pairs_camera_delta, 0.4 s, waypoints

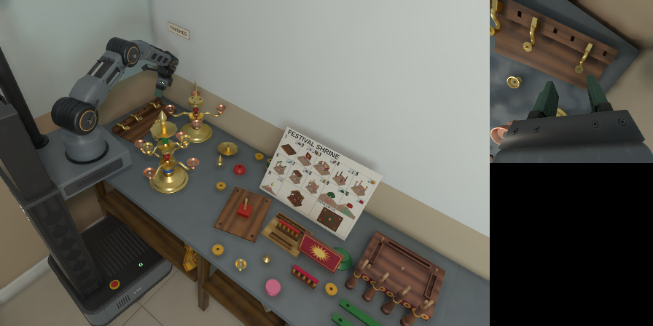R -450 -377 1687, -42 66 62, -6 -71 70, 49. Base. Camera 1879, 9 -71 -70

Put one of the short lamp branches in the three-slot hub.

position x=-33 y=+5 z=+30 rotation rx=+0.0 ry=+2.1 rz=+18.0 grip=-6 | base forward=+0 left=+0 turn_left=+0.0
